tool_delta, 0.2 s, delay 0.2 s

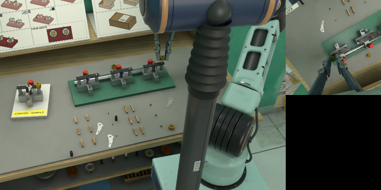R 93 857 1192, 0 100 0, -100 0 -7, 19. Camera 979, 2 66 75, 100 -2 0

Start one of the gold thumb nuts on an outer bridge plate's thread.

R500500502500500500481
